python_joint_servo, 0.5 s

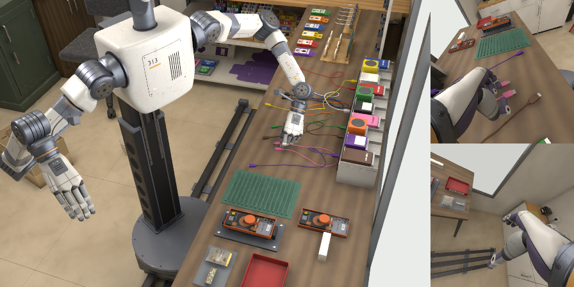R joints -14 59 56 126 75 -102 9, 360 -479 371, 0 0 -100, 100 0 0, 96, tips 15 -12 123, 21 106 124, 4 106 125, -13 107 122, -28 104 102. L joints -11 72 -24 95 -64 47 120, 333 364 16, -27 -23 -94, -65 76 0, 12, tips 17 -28 106, 17 -66 108, 6 -43 74, -10 -40 66, -21 -39 60. Torso joints 788. Base. Camera 1218 -695 1237, -58 47 -66, 67 74 -6
right.servo_j([-0.245, 1.029, 0.985, 2.199, 1.312, -1.778, 0.159])
right.gripper.move(0.096)
right.move_thumb(0.015, -0.012, 0.123)
right.move_index(0.021, 0.106, 0.124)
right.move_middle(0.004, 0.106, 0.125)
right.move_ring(-0.013, 0.107, 0.122)
right.move_little(-0.028, 0.104, 0.102)
left.servo_j([-0.199, 1.249, -0.424, 1.659, -1.114, 0.817, 2.087])
left.gripper.move(0.012)
left.move_thumb(0.017, -0.028, 0.106)
left.move_index(0.017, -0.066, 0.108)
left.move_middle(0.006, -0.043, 0.074)
left.move_ring(-0.010, -0.040, 0.066)
left.move_little(-0.021, -0.039, 0.060)
torso.move(0.788)
base.move(0.000, 0.000, 0.000)

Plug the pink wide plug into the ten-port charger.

right.servo_j([-0.244, 1.030, 0.984, 2.199, 1.312, -1.778, 0.161])
left.servo_j([-0.200, 1.216, -0.442, 1.635, -1.130, 0.805, 2.064])
left.gripper.move(0.013)
left.move_index(0.018, -0.067, 0.108)
left.move_ring(-0.010, -0.041, 0.066)
